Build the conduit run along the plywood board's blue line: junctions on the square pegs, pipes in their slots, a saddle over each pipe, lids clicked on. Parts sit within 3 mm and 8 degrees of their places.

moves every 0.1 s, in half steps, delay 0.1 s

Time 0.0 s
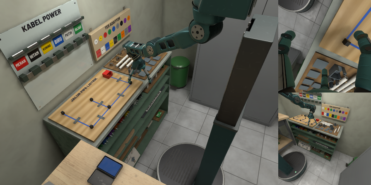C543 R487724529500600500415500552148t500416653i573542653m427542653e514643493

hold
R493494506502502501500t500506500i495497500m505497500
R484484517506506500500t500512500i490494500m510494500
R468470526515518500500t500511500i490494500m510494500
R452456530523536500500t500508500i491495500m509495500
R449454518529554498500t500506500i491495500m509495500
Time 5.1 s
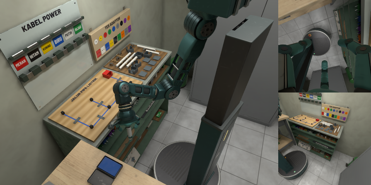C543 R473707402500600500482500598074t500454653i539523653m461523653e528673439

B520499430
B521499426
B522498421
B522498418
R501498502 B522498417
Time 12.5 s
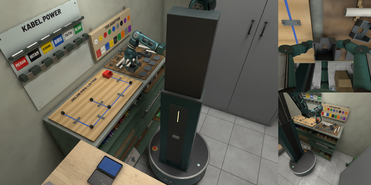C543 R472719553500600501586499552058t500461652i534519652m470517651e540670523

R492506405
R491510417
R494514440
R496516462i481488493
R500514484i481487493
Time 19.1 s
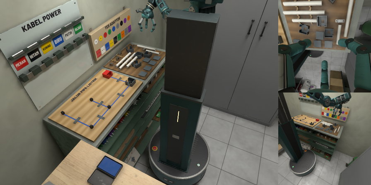C543 R503678621488599493585514551075t500454652i540523652m461523653e546637573

R500558500e501550498
R500550500e501548498
R500546500e502548499
R502544499e502546499
R502544499e502546499
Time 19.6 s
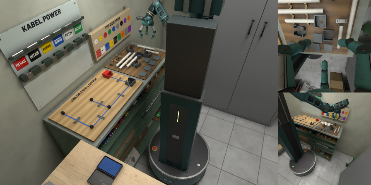C543 R503693621488599493585514551075t500454652i540523652m461523653e546650573

R500544500e500546500
R500544500e500546500
R500544500e500546500
R500546500e500546500
R500546500e500546500
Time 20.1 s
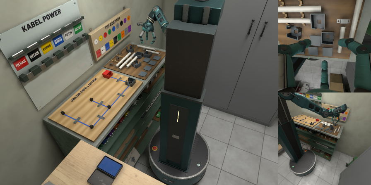C543 R503705621488599492585514551075t500454652i540523652m461523653e546662573

R500544500e500546500
R500544500e500546500
R500544500e500546500
R500542500e500546500
R500532500e500542500
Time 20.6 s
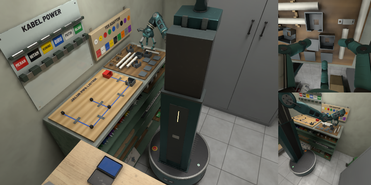C543 R503717621488599492585514551075t500454652i540523652m461523653e546674573

R500520500e500526500
hold
hold
hold
hold
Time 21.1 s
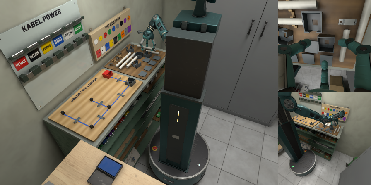C543 R503720621488599493585514551075t500454652i540523652m461523653e546680573

hold
R502516499501500502500
R504532499
R504544499
R502550499500502500500
R500544500
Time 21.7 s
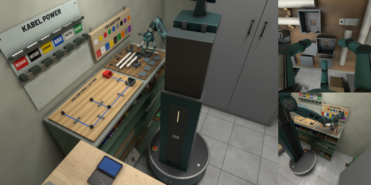C543 R504726621488599493585514551075t500454652i540523652m461523653e547682572

R500530500
R499516498
hold
R500500500
hold
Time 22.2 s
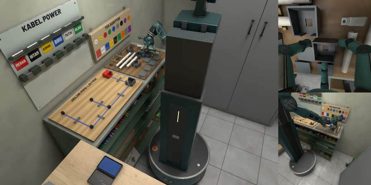C543 R504733621488599493585514550075t500454652i540523652m461523653e547684571

Rt500502500i498499500m503499500
Rt500508500i493496500m507496500
Rt500502500i499499500m501499500
Rt500505499i493496498m507496498
Rt500510498i486492496m514492496
Rt500517496i479488493m520488493
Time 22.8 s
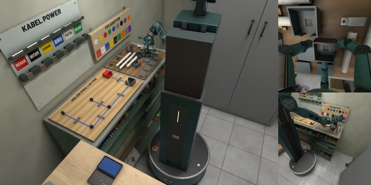C543 R504733621488599493585514550065t500459652i536521652m465520652e547684571

Ri481489494
Rm515491495
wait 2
R502480499i482489494
R502458499504498505500
R504442505518490520500
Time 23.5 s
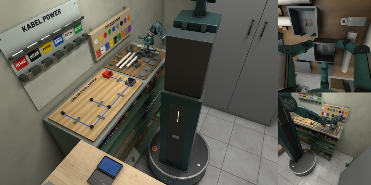C543 R504732621488599493585514550059t500461652i534519652m469518651e547684571

R506438513532480535500
R508438523548474539500
R511446530560472535500
R515456531568470529500i482488494
R522464527570470522500i482488494
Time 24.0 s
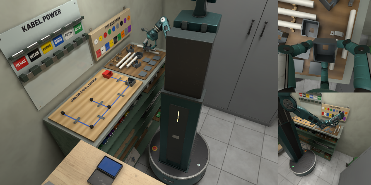C543 R504716626460589521570515570059t500461652i534519652m469518651e555693568

R533472522573472515500i482488494
R542480517575472508500i482488494m515491495
R552490508575472500500i482488494
R559496502575472492500i483488494
R563500495574472483500i483488494
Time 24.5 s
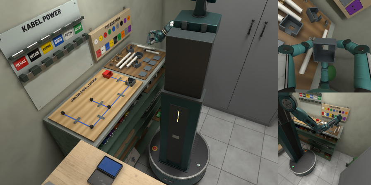C543 R512708632441559555551475582059t500461652i534519652m469518651e564706558

R566500492573472478500i483488494
R565494488571474470500i483487494
R565490486567474465500i483487494
R564488484565474459500i483487494
R564488484562474454500i483487494
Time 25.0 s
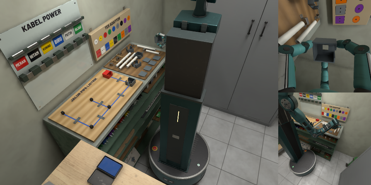C543 R531706631432527568518416551059t500461652i534519652m469518651e572715547

R564492482556474447500i483487494
R566498482550474440500i483487494
R565506480542474436500i483487494
R565510480538474433500i483487494
R565512480531474431500i483487494m514491495
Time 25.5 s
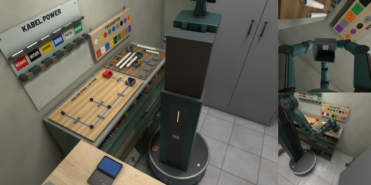C543 R548705626429529564464407503059t500461652i534519652m470518651e577718542

R567510479526476428500i483487494m514491495
R567508479519476426500i483486494m514491495
R565506480514474423500i483486494m514491495
R564502482506474424500i484486494m514491495
R561498481499474423500i484486494m514491495
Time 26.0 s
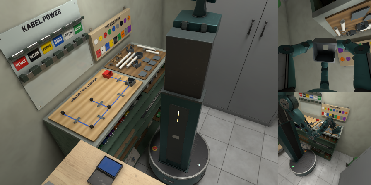C543 R567708620444559558418450471059t500461652i534519652m470518651e578718542

R559494481493476423500i484486494m514491495
R555492483487476425500i484486494m514491495
R550490484481478431500i484486494m514491495
R544490488479484439500i484486494m514491495
R539492491483490453500i484486494m514491495
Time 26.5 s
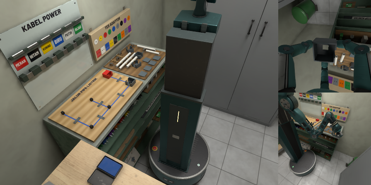C543 R584708615484589543413507452059t500461652i534519652m470518651e575714548

R534496495489496468500i484485494m514491495
R520498498493498483500i484485494m514491495
Ri484485494m514491495
R500500500i484485494m514491495
Ri484485494m514491495
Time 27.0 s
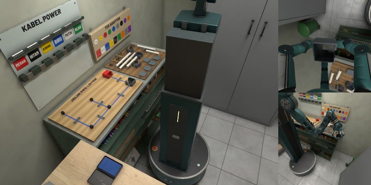C543 R591707614506594534419524446059t500461652i534519652m469518651e573713550

Ri484485494m514491495
Rt500516495i484485494m514491495 B493500498
Ri484485494m514491495 B481500495
Ri484485494m514491495 B468500492
Ri484485495m514491496 B456500488
Ri484485495m513491496 B447501485
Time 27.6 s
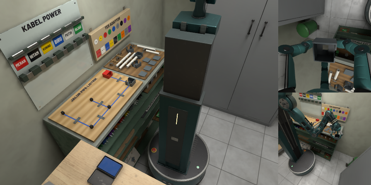C543 R591708610506594533419524447059t500461652i534519652m469518651e571713543

Ri484485494m513491496 B440501483
Ri484484494m514491496 B437501484
Ri484484494m513491496 B436501485
Ri484484493m513491495 B438501484
Ri484484493m513491495 B444501486
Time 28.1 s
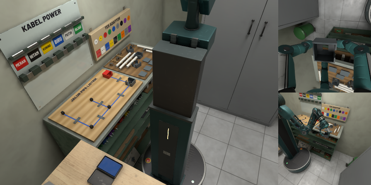C543 R583707577508594533416524452059t500461652i534520652m469518652e560713515

Ri484484493m513491495 B452501488
Ri484484494m513491496 B463500491
Ri484484494m513491496 B475500495
Ri484484494m513491496 B489500497
Ri484484493m513491495 B498500501
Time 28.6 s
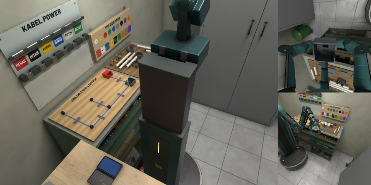C543 R576706555509594533414524456059t500461652i534519652m469518652e551713494

Ri484484493m513491495 B501500508
Ri484484493m513491495 B500500515
Ri484484494m513491496 B500500523
Ri484484494m513491496 B500500529
R498498499i484484494m513491496 B500500536
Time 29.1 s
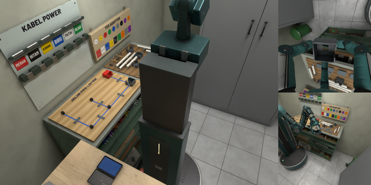C543 R572707556508594533415524452059t500461652i534519652m469518652e549713494

R499500502i484484493m513491495 B500500541
Ri484484493m513491495 B500500547
Ri484484493m513491495 B500500552
Ri484484494m513491496 B500500558
Ri484484494m513491496 B500500563
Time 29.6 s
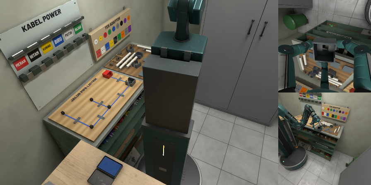C543 R550707561502594534424524440059t500461652i534519652m469518652e538713496

Ri484483493m512491495 B500500568
R500500500i484483493m513491495 B500500572
Ri484483493m512491495 B500500575
R498500499i484483494m512491496 B500500578
Ri484483494m512492496 B500500581
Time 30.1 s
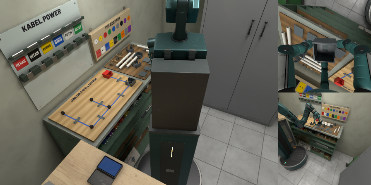C543 R516707560494594534442524422059t500461652i534519652m469518652e520713494

Ri484483494m512492496 B500500583
Ri484483493m512492495 B500500585
Ri484483493m512492495 B500500586
Ri484483493m512492496 B500500587
Ri484483493m512492496 B500500587
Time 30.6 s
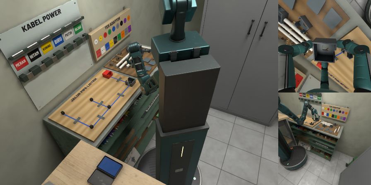C543 R476707548484594530468524408059t500461652i534519652m469518651e500713487

Ri484483493m512492496 B500500586
Ri484483493m512492496 B500500585
Ri484483493m512492496 B500500584
Ri484483493m512492496 B500500582
Ri484483493m512492496 B500500579
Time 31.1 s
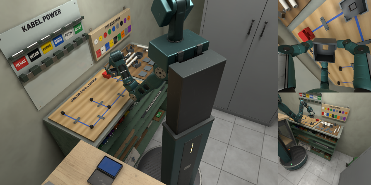C543 R441707524475594524499524403059t500461652i534519652m469518651e483713473

Ri484483493m512492496 B500500575
Ri484483493m511492496 B500500571
Ri484483493m511492496 B500500567
Ri484483493m511492496 B500500563
R501500502i484482493m511492496 B500500558
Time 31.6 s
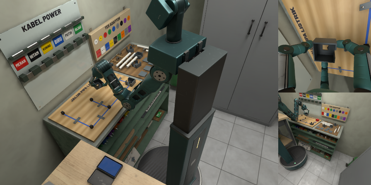C543 R418707495470594516525524406059t500461652i534519652m469518651e473713458

Ri484482493m511492496 B500500553
Ri484482493m511492496 B500500547
Ri484482493m511492496 B500500541
Ri484482493m511492496 B500500535
Ri484482493m511492496 B500500529
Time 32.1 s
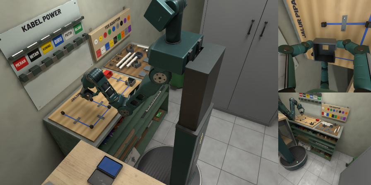C543 R407707472467594510542524413059t500461652i534519652m469518651e468713446

R501500502i484482493m511492496 B500500522
Ri484482493m511492496 B500500515
R503500503i484482493m511492497 B500500508
R502498501i484482493m511492497
Ri484482493m511492497
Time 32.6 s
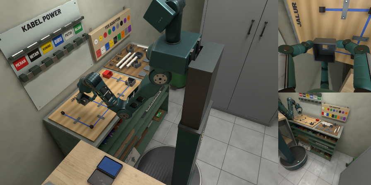C543 R404707463467594508549524416059t500461652i534519652m469518651e467713441

Ri484482493m511492496
Ri484482493m511492496
Ri484482493m511492496
Ri484482493m511492496
Ri484482493m511492497
Ri484482493m511492497
Ri484482493m510492497
Ri484482493m511492496
R498498501i484482493m511492496
R487490499i484482493m511492496
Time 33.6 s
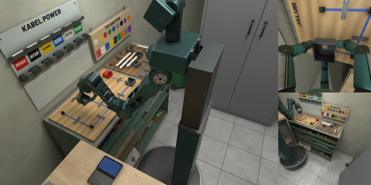C543 R404707463467594508549524416059t500461652i534519652m469518652e467713441

R470482498501500498500i484482493m510492497
R440482494502500491500i484481493m510492497
R413488493501502487500i484481493m510492497
R394494492502502485500i484481493m510492497
R388502492503502482500i484481493m510492497
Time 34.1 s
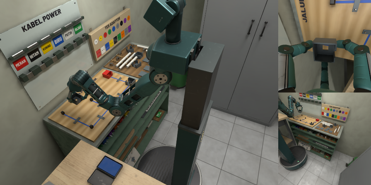C543 R390703462474596508550521416059t500461652i534519652m469518652e457705440

R392516491503502482500i484481493m510492497
R402534492502502485500t501516496i484481493m510492497
R421556493503502487500i484481493m510492497
R443576495503502489500i484481493m510492497
R466574497502502491500t501516495i484481493m510492496
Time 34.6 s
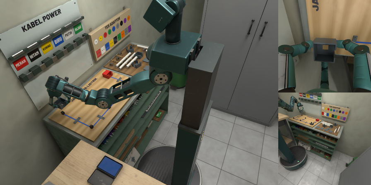C543 R365712460490599511551515415059t500461652i534519652m469518652e442685438

R485560500t501516495i484481493m510492496
R496536501t501516495i484481493m510492496
Rt501516496i484481493m510492497
Rt501515496i484481493m510492497
Rt501515496i484481493m510492497
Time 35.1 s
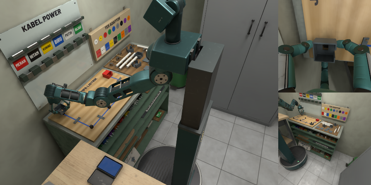C543 R362723460493599512551514415059t500461652i534519652m469518652e440682437

Rt501516496i484481493m510492497
R500504500i484481493m510492497
R502506499498498499500i484482493m510492497
R502510499i484482493m510492497
R501510502i484482493m510492497
R500512500t501516495i484482493m510492496
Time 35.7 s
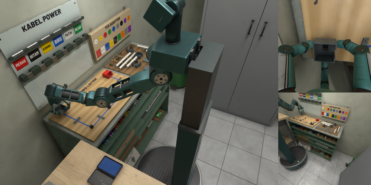C543 R363724459493599511552513415059t500461652i534519652m469518652e440683438

R500510500t501516495i484482493m510492496
R500512500i484482493m510492497
R500512500i484482493m510492497
R500512500t501515496i484482493m510492497
R500512500t501515496i484482493m510492497
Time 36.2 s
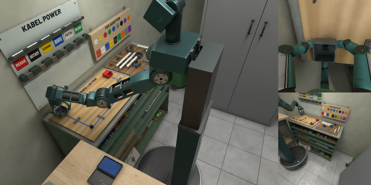C543 R363727460493599511552513415059t500461652i534519652m469518652e441684438

R500512500i484482493m510492497
R500510500i484482493m510492497
R500508500i484482493m510492497
R500506500i484482493m510492497
Ri484482493m510492497
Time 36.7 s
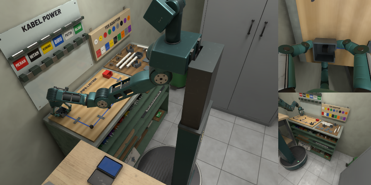C543 R362730460493599511552513415059t500461652i534519652m469518652e441684438

Ri484482493m510492497
Rt501515496i484482493m510492497
Rt501511497i487489496m507494498
Rt500503499i496496499m502498499
R500504500t500499500i501500500m499500500
R501502502t500499500i501501500m499501500
Rt500499500i501501500m498501500
R501500502t500498500i502501500m498501500
R500494500t500494500i505503500m493504500
R500476500t500494500i505503500m493504500
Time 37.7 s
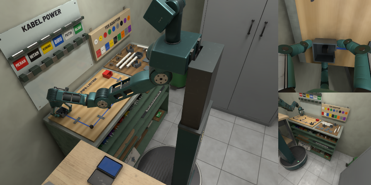C543 R363731460493599511552513415066t500458652i537521652m466519652e441684438

R502454501t500497500i503502500
R517430510500502500500
R537416523502504499500
R568426541502508499500
R593444557502514499500m499500501
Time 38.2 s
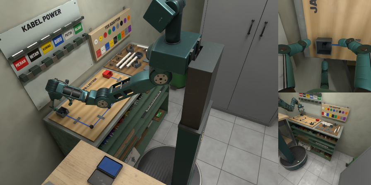C543 R368715463493599512550514414076t500453652i540523652m460523652e441685439

R609464565504518499500
R612476568504520499500
R614486568504522499500
R615492570506524498500
R615496570506524500500
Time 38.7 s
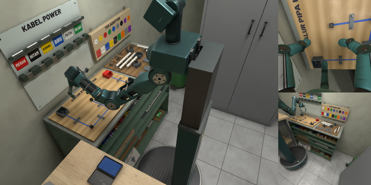C543 R397707480494599516534517408077t500453652i540523652m459523653e451698446

R615500570506522500500
R615500570504522501500
R615500570504522501500
R615500570506522500500
R615500570506522500500
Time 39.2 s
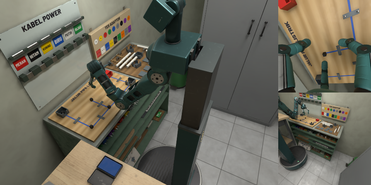C543 R427706499495598521515522403077t500453652i540523652m459523653e464709455

R615500570506522500500
R615500570505520503500
R615500570505520503500
R614500568507522502500
R612500568507522502500
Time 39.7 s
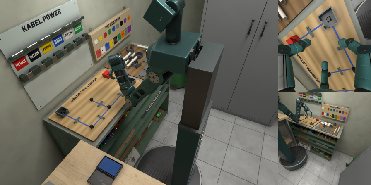C543 R457706518497596526495526404077t500453652i540523652m459523653e479714466

R612500568505520503500
R612500566505520503500
R614500568507520504500
R612500568507518504500
R610498567505516503500
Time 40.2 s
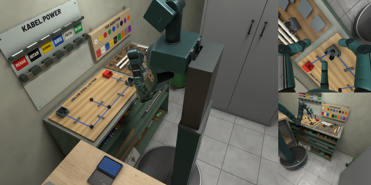C543 R488706536498595532477531408077t500453652i540523652m459523653e495717475

R604498560504512501500
R592500553502508501500
R570500543502506501500
R548498530
R523498514
